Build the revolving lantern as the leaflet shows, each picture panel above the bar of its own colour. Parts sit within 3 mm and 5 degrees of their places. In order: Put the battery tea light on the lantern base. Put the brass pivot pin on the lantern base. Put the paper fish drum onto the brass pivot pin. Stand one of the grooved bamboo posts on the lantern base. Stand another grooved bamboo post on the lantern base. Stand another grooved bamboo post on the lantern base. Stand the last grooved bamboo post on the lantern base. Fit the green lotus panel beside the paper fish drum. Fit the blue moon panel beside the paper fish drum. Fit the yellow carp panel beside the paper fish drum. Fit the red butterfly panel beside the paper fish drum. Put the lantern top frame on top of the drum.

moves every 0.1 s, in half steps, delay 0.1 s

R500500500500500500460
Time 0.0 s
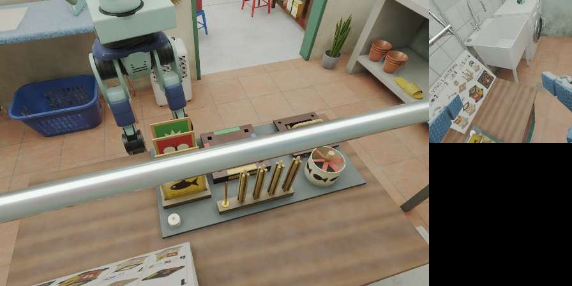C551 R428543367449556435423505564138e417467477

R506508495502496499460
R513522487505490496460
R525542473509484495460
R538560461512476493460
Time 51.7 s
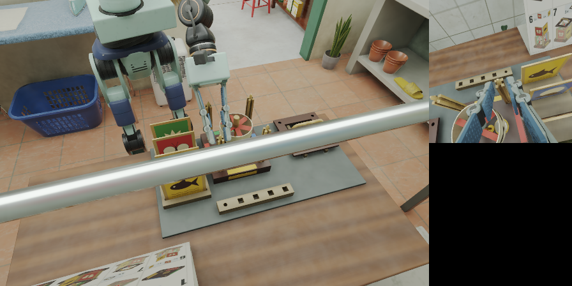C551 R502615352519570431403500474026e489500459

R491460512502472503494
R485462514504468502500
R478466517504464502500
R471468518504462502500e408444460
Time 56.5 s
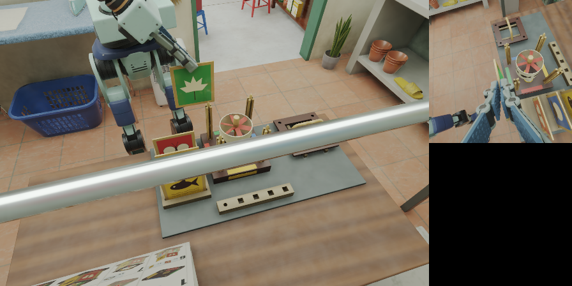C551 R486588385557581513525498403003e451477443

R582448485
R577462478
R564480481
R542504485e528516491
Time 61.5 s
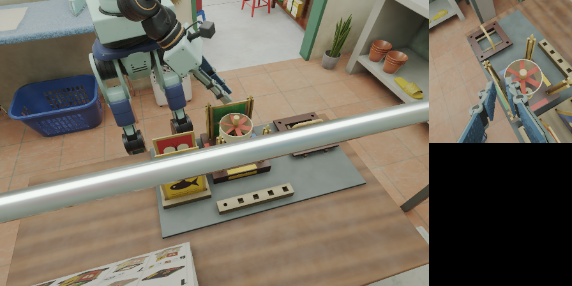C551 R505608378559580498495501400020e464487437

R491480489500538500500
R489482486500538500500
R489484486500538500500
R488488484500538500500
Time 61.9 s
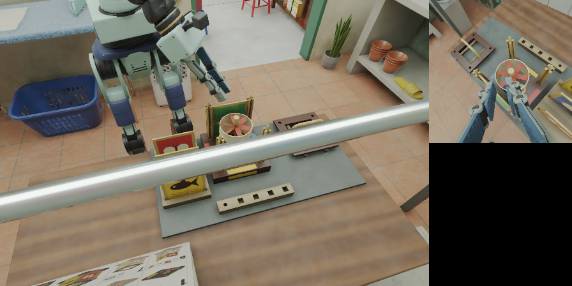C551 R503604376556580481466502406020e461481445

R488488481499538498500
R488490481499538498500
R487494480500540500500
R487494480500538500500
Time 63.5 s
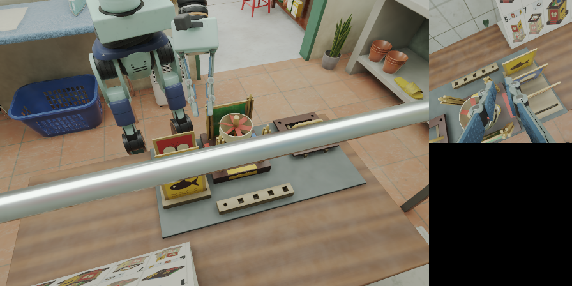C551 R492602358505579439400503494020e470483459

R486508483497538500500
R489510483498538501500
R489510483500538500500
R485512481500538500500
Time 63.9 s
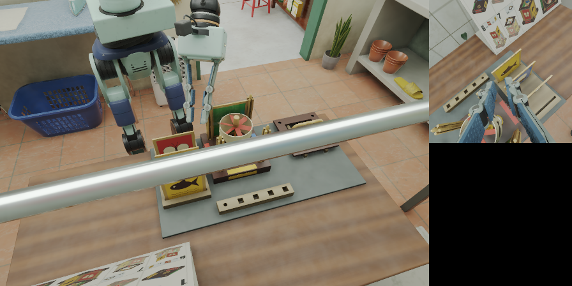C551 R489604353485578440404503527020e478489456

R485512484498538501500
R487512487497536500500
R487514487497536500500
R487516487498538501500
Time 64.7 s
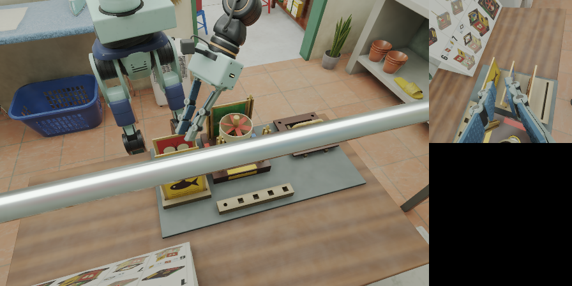C551 R484611348456578455432503573020e487503445

R488520491497538500500
R489520493497538500500
R491520495500536500500
R492520496500534500500
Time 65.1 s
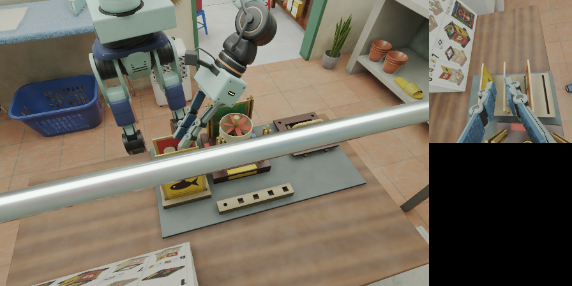C551 R481615346444577469456504590020e491513438

R493518498500530500500
R492520499500520500500
R489530496
R486536495500502500500
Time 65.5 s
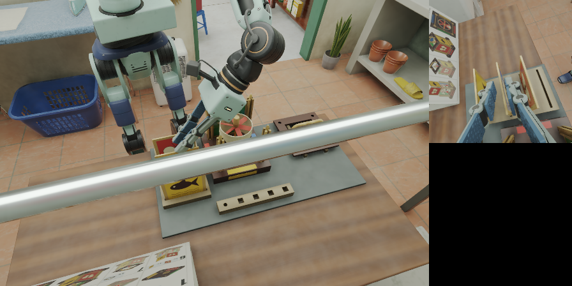C551 R480620346439577480473504596020e491522430

R489530496
R493520498
hold
hold
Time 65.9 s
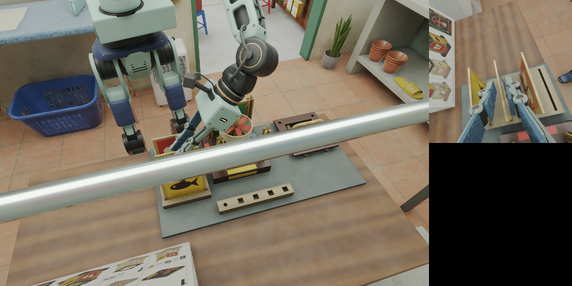C551 R478625345439577480474504596020e492525428

hold
R500500500500500500480
hold
hold
hold
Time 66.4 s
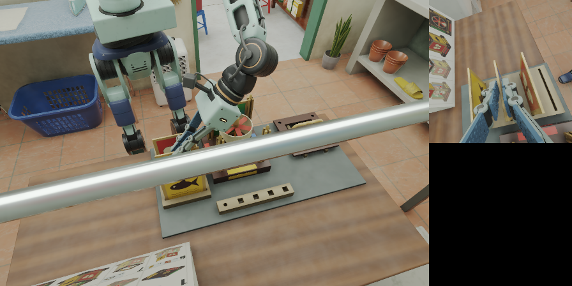C551 R478625345439577480474504596004e492525428

hold
hold
R500490500
R500472500500500500500
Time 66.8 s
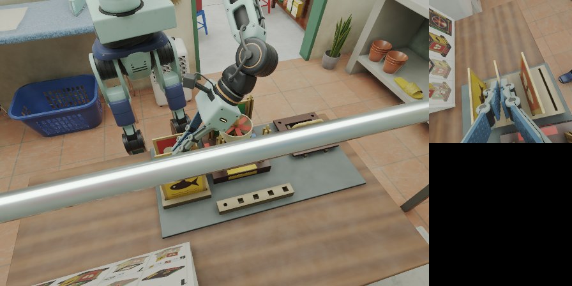C551 R478625345439577480474504596003e492525428

R500456503500494500500
R500446503500484500500e497454532
R502436503500476500500
R506432505501470502500
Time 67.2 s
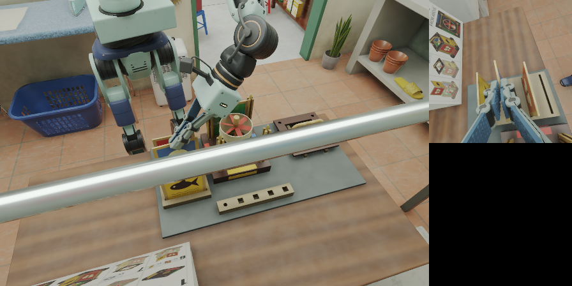C551 R478615345441577475466504594003e491518432

R509428505501466502500
R512428509501466502500
R516430511501466502500
R521432511501464502500
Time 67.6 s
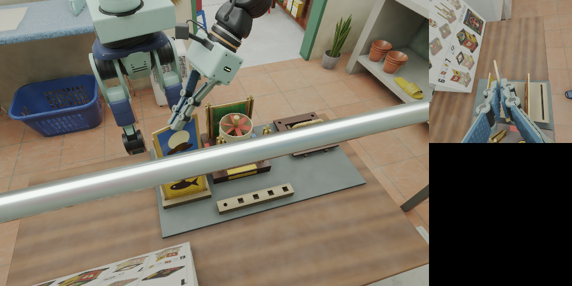C551 R480599347449577461443503582003e486503442

R527434515501464502500
R534438517501466502500
R542442521501464502500
R547448524500464500500e463460544
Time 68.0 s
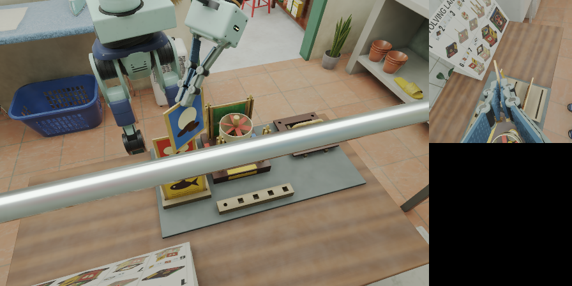C551 R486585350461577449423502564003e477490452

R551454526500464500500
R555460528500464503500
R559468530500464503500
R563476529500466500500
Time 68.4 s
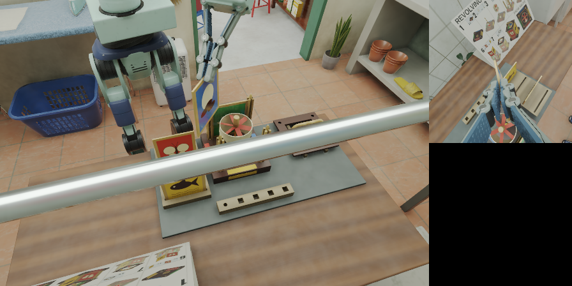C551 R498576357476576440408502540003e469482460

R563482529500466500500
R565484531501464502500
R566490532501464502500
R566496532500464500500
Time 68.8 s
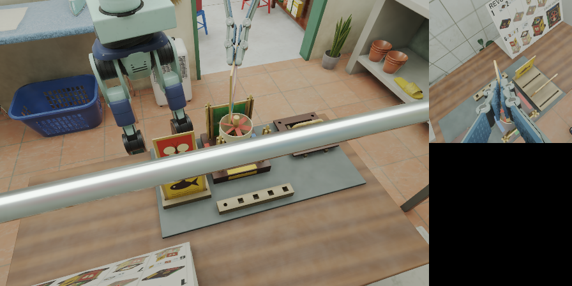C551 R512571363491576436401501514003e464478464

R563508532500464500500
R558522529500464500500
R546536523502468499500
R525542513502474499500e508504501
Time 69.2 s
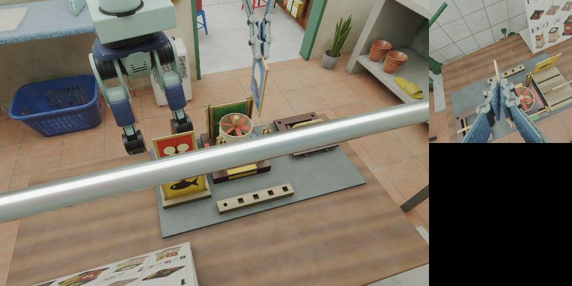C551 R525575370508576436401500487003e462477465

R512538506500480500500
R504528502500488500500
R500516500
hold
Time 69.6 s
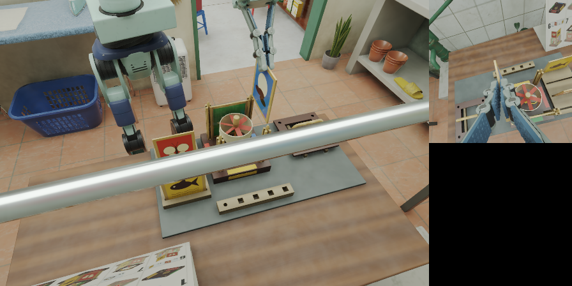C551 R528582371516576437403500475003e464478465

R498502501
hold
hold
R502502499
R502506499
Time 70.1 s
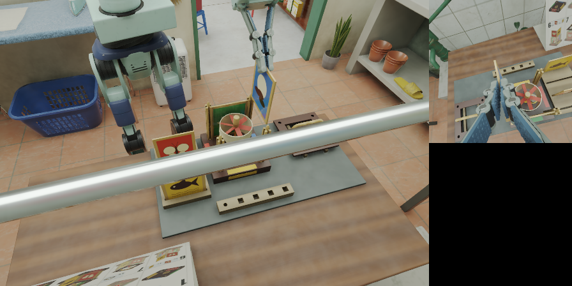C551 R527582371516576438403500475003e464478465

R499510498
R499512498500498500500
R500510500
R500508500
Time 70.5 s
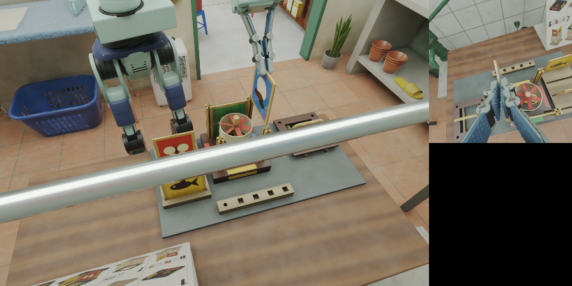C551 R528584371517576438403500475003e466479465

R500508500
R500508500
R501508502
R501508502
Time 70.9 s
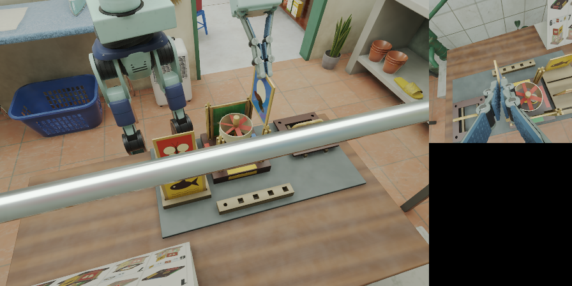C551 R527586371517576438403500474003e467480465

hold
hold
hold
R500520500
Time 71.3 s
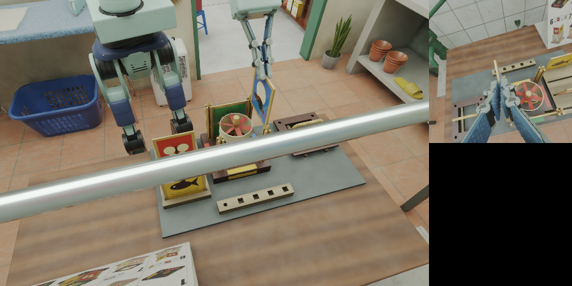C551 R528587371517576438403500474003e468480465

R500544500
R502568499
R500582500
R498588501
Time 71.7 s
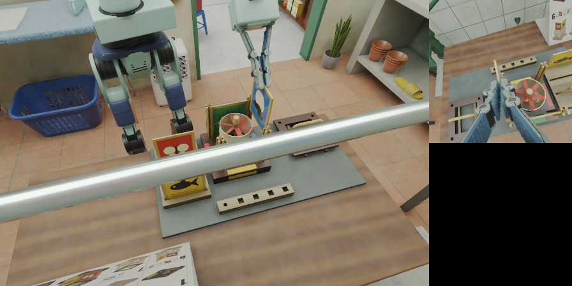C551 R528596371517577438403500474003e474484466

R500584500
R500570500
R500552500
R498532501
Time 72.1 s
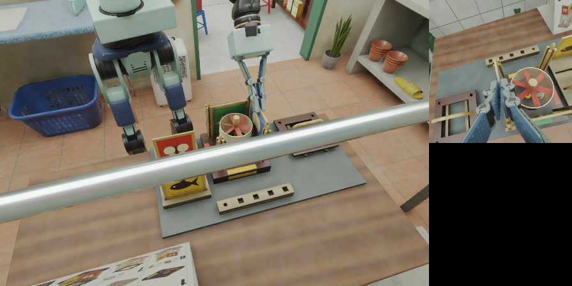C551 R528614371517576438403500475003e489497469

R500518500
R500508500
hold
hold
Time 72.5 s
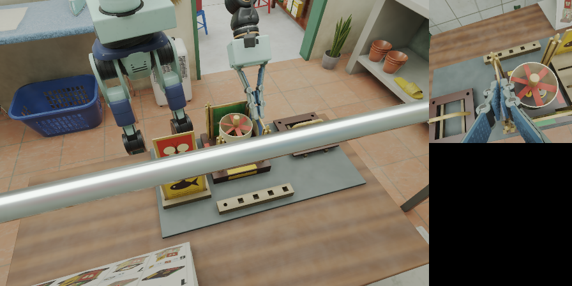C551 R527619371517576438403500475003e492502471

R500502500500500500510
R500502500500500500508
hold
hold
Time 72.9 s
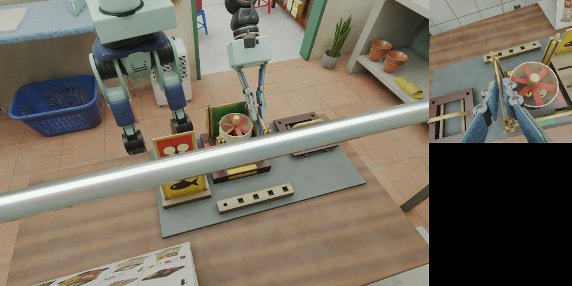C551 R527619371517576438403500475014e492502471

R500490503
R498472507
R495456509500494500506
R489448506501484502500
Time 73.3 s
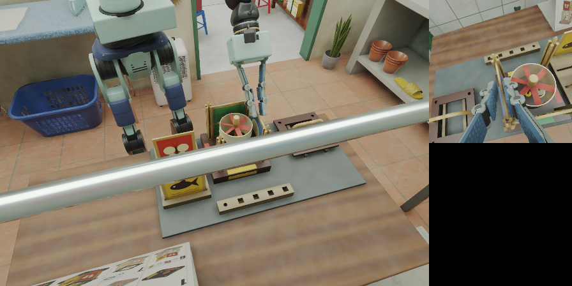C551 R527615372517576438404500474014e491499471

R479450496501474502500
R466454483500466500500
R456464473498464501500e455464469
R451476467498464501500e457470455
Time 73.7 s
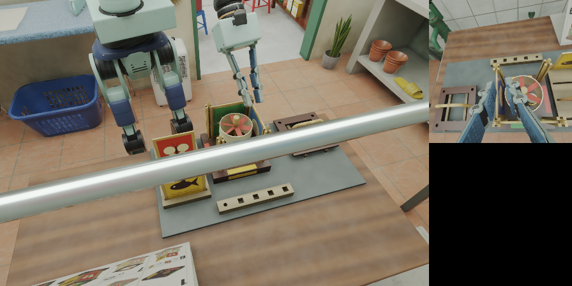C551 R522604370529576443411500454020e480489468

R448486462500464500500e464482447
R448492462500464500500e471492444
R448494462500464500500e479498440
R448496459500464500500
